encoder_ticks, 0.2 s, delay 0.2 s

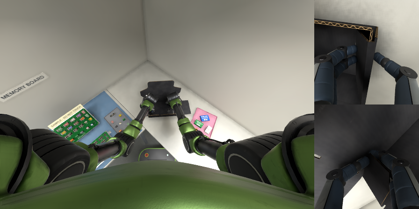R joints -14 10 71 -16 -84 -38, 564 -110 16, 40 28 -87, 44 78 45, 0, tips 0 -3 141, 12 13 148, -12 9 146. L joints -25 9 77 -27 -98 -61, 488 70 37, 7 -18 -98, -7 98 -18, 29, tips 0 21 143, 12 -25 146, -12 -24 146. Torso joints 812. Base. Head 0 63. Camera 96 0 938, 45 0 -89, 0 -100 0
1893,2164,2858,1861,1092,1614,0,0,-3,141,12,13,148,-12,9,146,1768,2151,2926,1736,934,1354,29,0,21,143,12,-25,146,-12,-24,146,812,0,0,2048,2047,2765

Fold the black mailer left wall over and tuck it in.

1892,2165,2839,1862,1099,1615,0,0,3,139,12,-3,141,-12,-3,142,1798,2131,2962,1771,951,1326,7,0,10,141,12,-13,144,-12,-12,144,812,0,0,2048,2049,2765
